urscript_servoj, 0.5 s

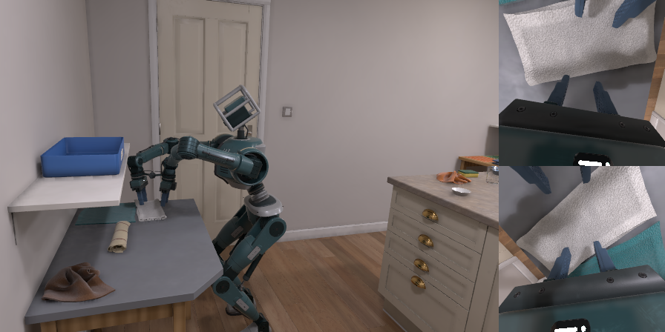R joints 92 17 -99 69 105 -85 -109, 522 -63 810, -15 7 -99, 35 94 2, 44. L joints 111 8 -118 102 98 -59 69, 420 -25 810, 16 -6 -99, -35 -94 0, 46. Torso joints 265. Base. Camera 567 1673 1426, -32 -92 -24, -95 32 4
servoj([1.6124, 0.2912, -1.7284, 1.1968, 1.8287, -1.4895, -1.9041]) # right
rq_move(153) # right
servoj([1.9451, 0.1402, -2.0509, 1.7772, 1.7087, -1.0364, 1.1992]) # left
rq_move(147) # left
set_torso([0.265])
set_base([0.000, 0.000, 0.0000])

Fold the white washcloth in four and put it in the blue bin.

servoj([1.5763, 0.1881, -1.7151, 1.0475, 1.8110, -1.5456, -2.2096]) # right
servoj([1.9263, 0.0508, -2.0681, 1.6864, 1.6998, -1.0572, 1.4656]) # left
set_base([0.000, 0.000, 0.0001])
